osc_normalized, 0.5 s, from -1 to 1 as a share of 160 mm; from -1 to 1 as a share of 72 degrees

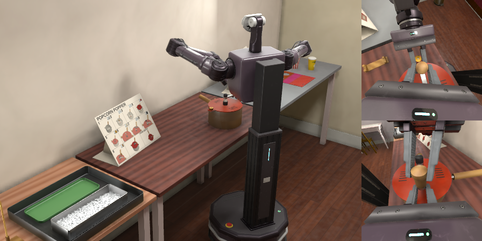R 341 -52 945, -25 83 -49, 96 28 0, 21. L 340 -44 997, -2 -58 -81, -100 4 0, 30. Base. Camera -2175 1415 2146, 83 -36 -43, -39 -92 0

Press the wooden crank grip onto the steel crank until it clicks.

[0.003, 0.000, -0.017, 0.020, 0.008, 0.000, 1.00, 0.002, -0.005, -0.021, 0.019, 0.007, 0.001, 0.63, 0.000, 0.000, 0.000]
